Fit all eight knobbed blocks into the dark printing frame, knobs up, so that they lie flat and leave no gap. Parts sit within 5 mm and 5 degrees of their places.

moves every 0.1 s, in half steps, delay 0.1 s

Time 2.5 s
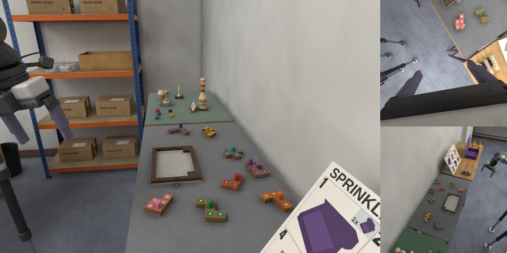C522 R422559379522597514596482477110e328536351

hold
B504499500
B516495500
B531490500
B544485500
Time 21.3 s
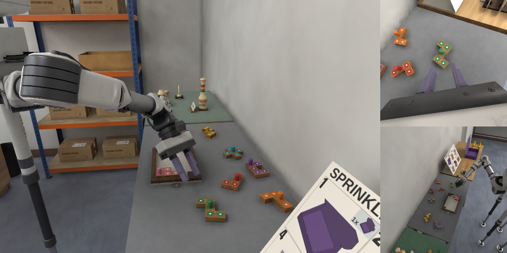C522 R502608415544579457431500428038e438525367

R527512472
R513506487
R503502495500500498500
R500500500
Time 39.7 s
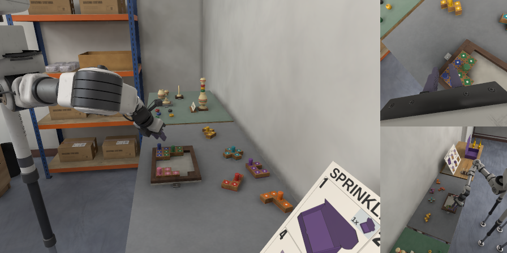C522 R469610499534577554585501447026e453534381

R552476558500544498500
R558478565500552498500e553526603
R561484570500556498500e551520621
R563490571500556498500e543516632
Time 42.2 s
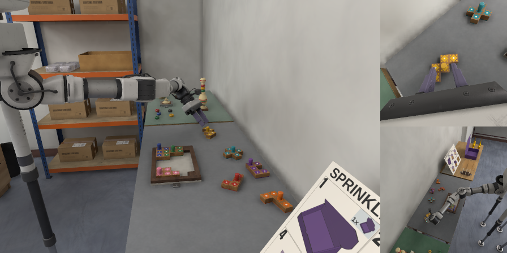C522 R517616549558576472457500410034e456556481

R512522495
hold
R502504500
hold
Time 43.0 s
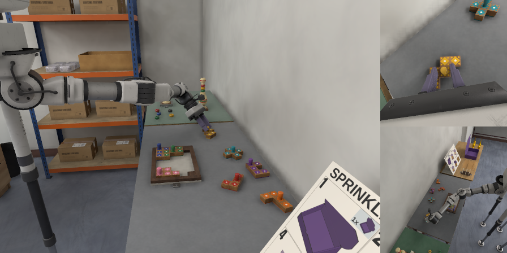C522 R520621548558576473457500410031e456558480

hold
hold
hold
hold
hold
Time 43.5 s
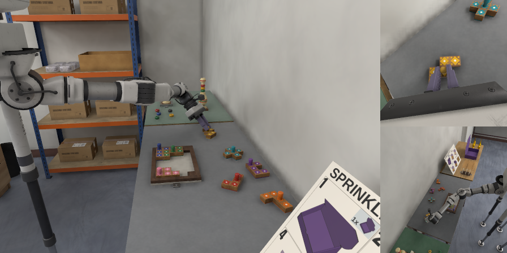C522 R520621548558576473457500410015e456558480

hold
R500490500
R500472500
R499450498
R498430493
R499438494
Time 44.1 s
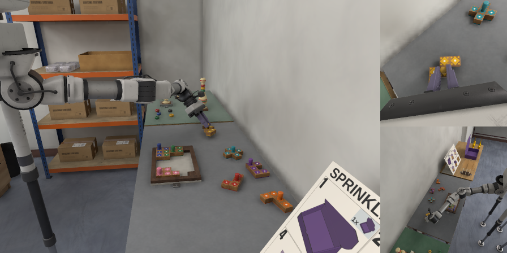C522 R520616548558576473457500410015e457555479

R499468496
hold
hold
hold
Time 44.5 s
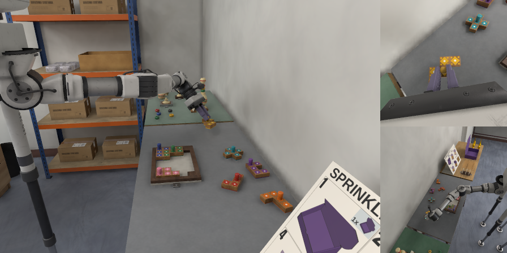C522 R520608547558577473457500410015e459551477

R496492491500490500500
R493486480500478500500
R490480465500468500500
R484482457500460500500
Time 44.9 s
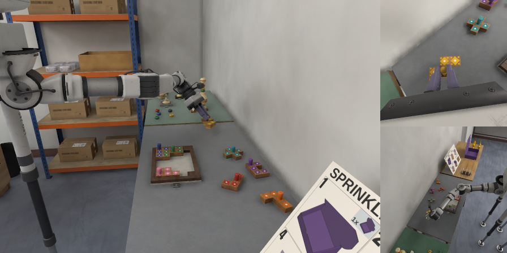C522 R519606545561576477464500407015e462550471

R479490452500450500500
R476498447500446502500
R474502444500444502500
R472502444500442502500
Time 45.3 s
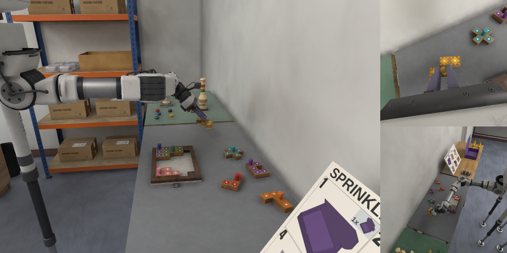C522 R515604535565576499497501400015e470547446

R470502444500442502500
R470500444500442502500
R470500444500442500500
R468502443500444500500
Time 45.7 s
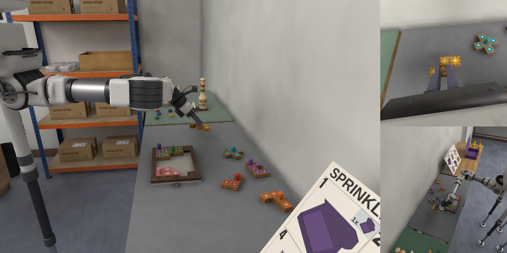C522 R509604523560576525538500408015e469544419

R466502443500444502500
R466500443500442502500
R467500441500442502500e456454409
R467502441500442502500e456440426
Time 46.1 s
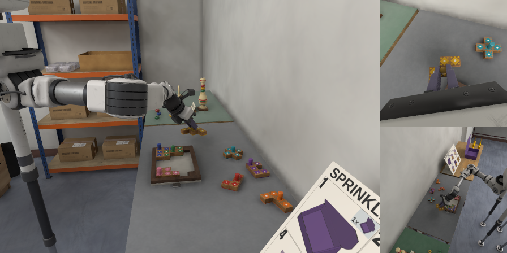C522 R501604511545576547572500431015e462541396

R466502443500444502500e459442441
R468500445500448502500e461458448
R472498446500450502500e463494448
R470500444501450502500e461536441
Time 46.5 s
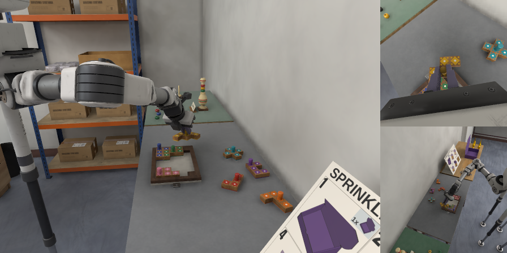C522 R494604498523577560593500464015e453530382

R468500443501446502500
R465500440502444500500
R466500443502446500500
R473504450501454502500
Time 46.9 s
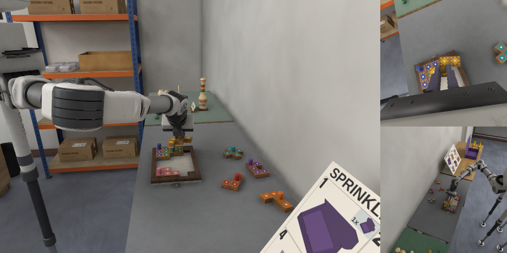C522 R487604486499576565600500501015e445540371

R480508464500468502500
R489510479500480502500
R495518488500490500500
R499532496500496500500
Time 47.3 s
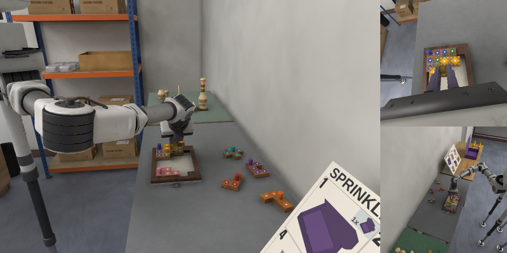C522 R483605478483576563597500526015e442548368

R500536500
R500530502
R500520500
hold
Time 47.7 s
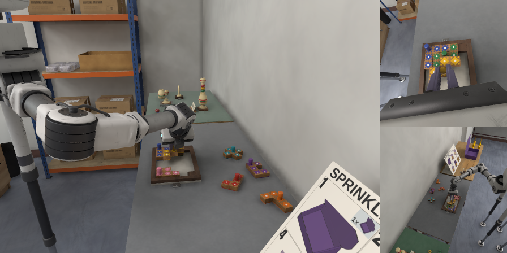C522 R483612478482576563596500528015e442551368

hold
hold
R500502500
R498506500
R498510500500498500500
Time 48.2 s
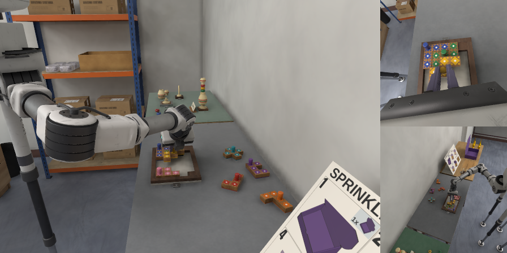C522 R483613478482576562596500528015e442552368

R500510500
R500512500
R500512500
R500512500
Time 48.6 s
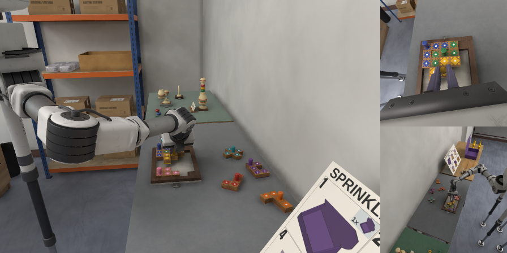C522 R483615477482576562596500528015e442553369

R500510500
R500510500
R500510500
R500508500
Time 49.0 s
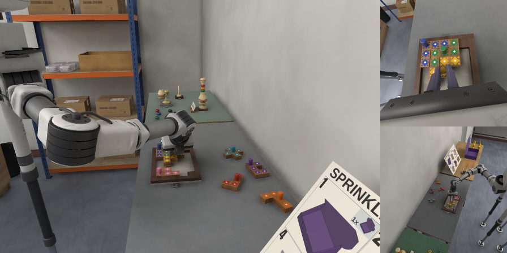C522 R483618477481576562596500528015e442555369

hold
hold
hold
R500502500498500501511
hold
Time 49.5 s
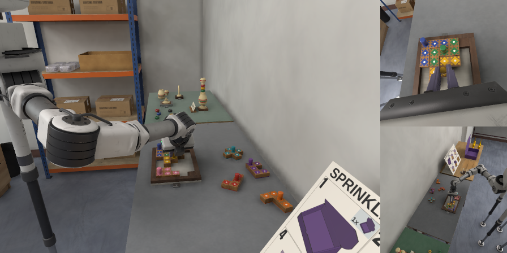C522 R483619477482576563596500528015e442555369

hold
hold
hold
hold
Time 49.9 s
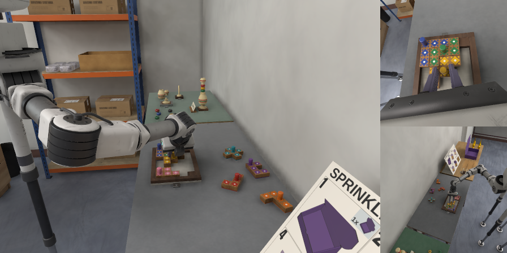C522 R483619477481576562596501528026e442555369

R500488500
R500462500
R509448498500504500500
R526454494500508500500
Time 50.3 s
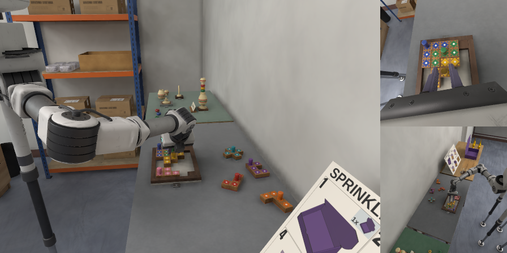C522 R483614477482576562596500528026e442553369

R548468489500514500512
R565474485500520500500
R580476482500524500500
R593482479500528500500
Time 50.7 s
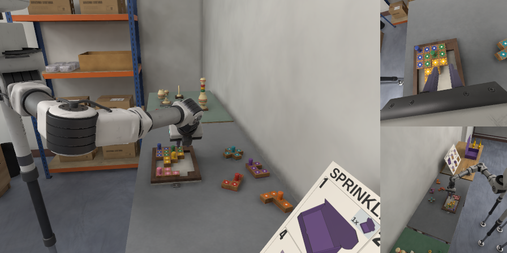C522 R494607475489576564599501517032e443549369

R601490475500530500500
R603498473500532498500
R603504475500532498500
R603510475500532498500
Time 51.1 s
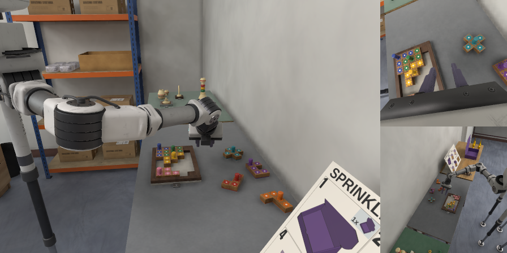C522 R515605470503576565600501495038e446548372

R603514475500530500500
R601518473500532500500
R597518474499530498500
R588518478499526498500
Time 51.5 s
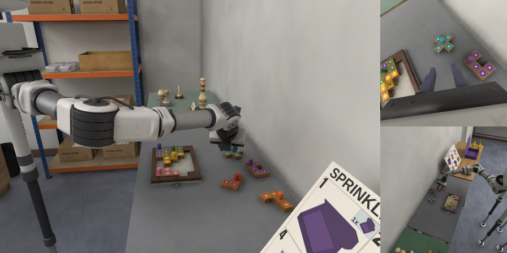C522 R536608464517576563596501473038e451549378

R572516482500522500500
R553514486500518500500
R533508489499512498500
R515502495
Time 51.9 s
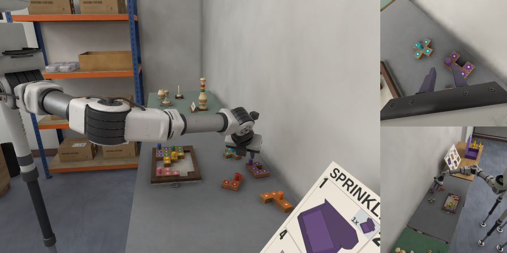C522 R550611460526576560591501459038e455551384

R504500499
R500500500500500500500
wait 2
R512512511
R521526524502500499493
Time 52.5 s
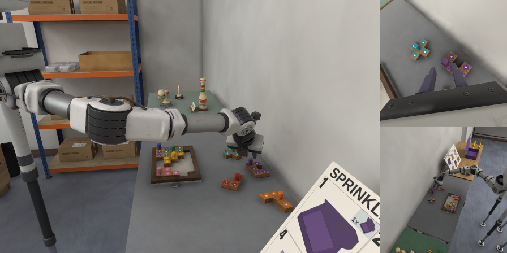C522 R551611460527576559591500458038e456551385

R522538530
R516540528
R509532521
R504522511
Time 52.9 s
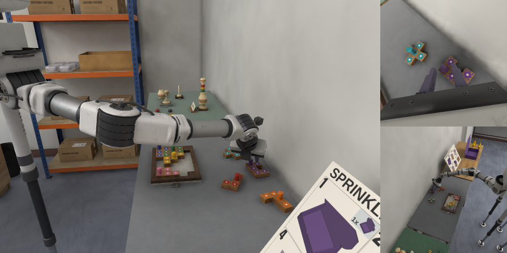C522 R555618465527575560591501458031e459556392

R503510503
hold
R500500502
R498500501500500500469
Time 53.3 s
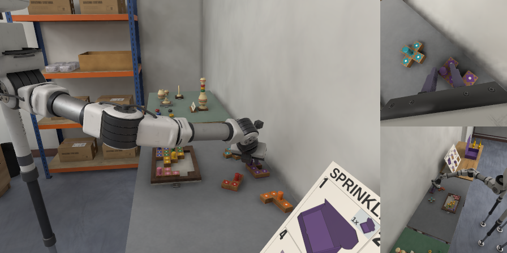C522 R556621467527575560591500458031e460558394

R500500500
hold
hold
hold
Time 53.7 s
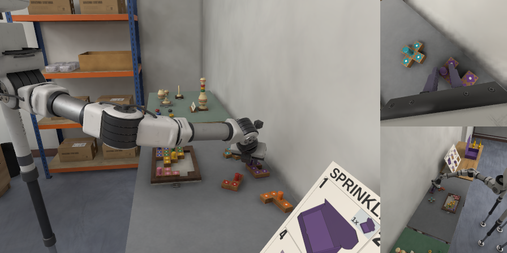C522 R556621467527575560591500458018e460558394

hold
R500496500
R500480500
R500460500
R496438499
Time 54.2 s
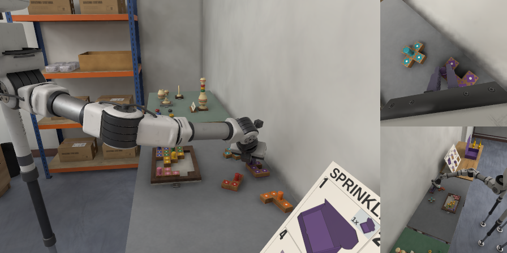C522 R556619467527575560591500458015e460557394

R494430501
R494452499
R498484501
hold
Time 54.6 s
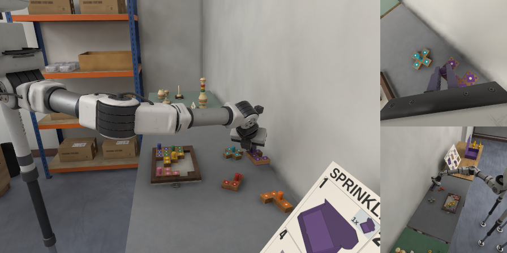C522 R555607467527576560591500458015e459550391

hold
R489494502498510500500
R477488503498522500500e483454467
R465486502499534498500e480428462
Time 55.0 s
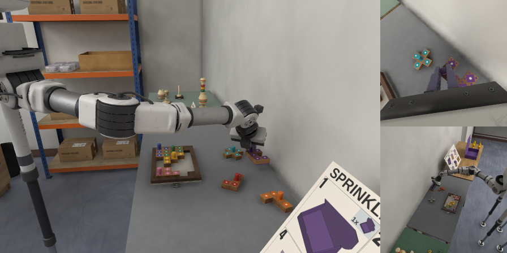C522 R554607467529576559590500456015e459549390

R456488502500540500500e478402472
R458492504500540500500e485394494
R463498501500536500500e492396517
R467498502500532500500e495400532
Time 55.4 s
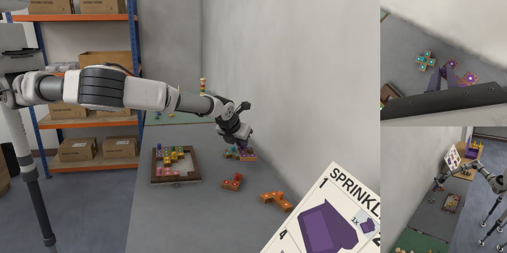C522 R546604468544576549575499434015e455530385

R465498500500532500500e493420529
R462500503501532502500e494472507
R462500503502534500500e493518478
R463500501500538500500e496534474
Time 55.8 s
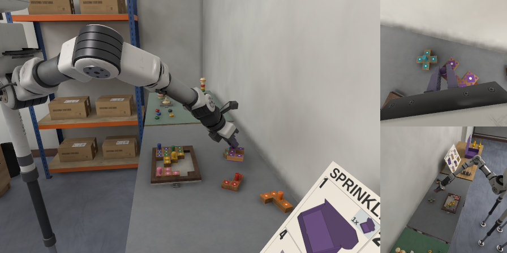C522 R538604469553576538558500419015e453515389

R452498503500546498500e500532484
R441498504500554498500e507526498
R435496505500558498500e515520514
R433498505500558500500e523512532
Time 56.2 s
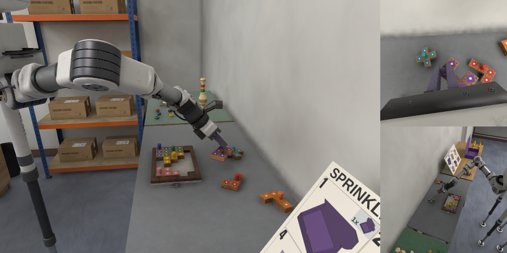C522 R528605469562576519529500404015e453522385

R434500503500558500500e528508546
R432500502500558500500
R427500503500558500500
R427502503498558501500
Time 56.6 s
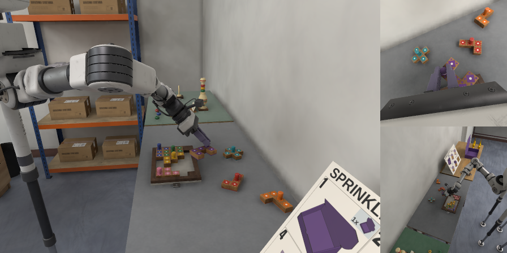C522 R514604470565575493488501401015e458524393

R437504504498550501500e528502564
R450508502498538501500e520498554
R467510500500526502500e512504534
R482514500500516502500
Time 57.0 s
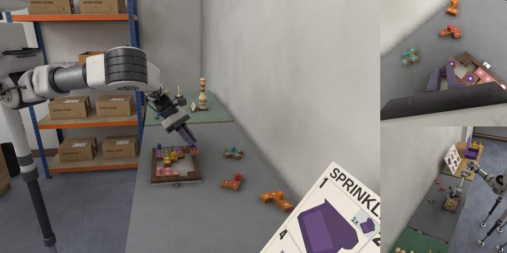C522 R501605470559575470454500411015e464526404

R492526500
R496536501
R500534500500500500500
R500526500
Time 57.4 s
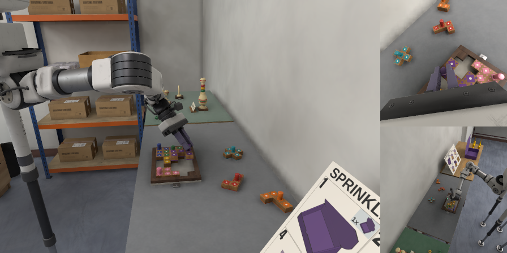C522 R498610470556576466448500415015e465529407

R500514500
hold
R500500500
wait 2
R500504500
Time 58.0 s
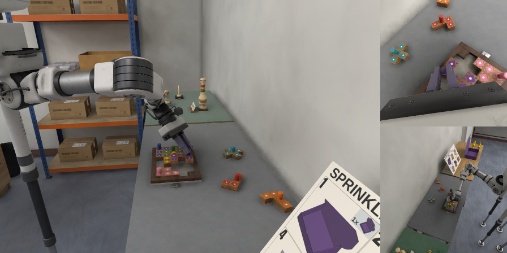C522 R498613470556576466448500415015e466532408

R502508500
R502510500
R500510500
R500512500
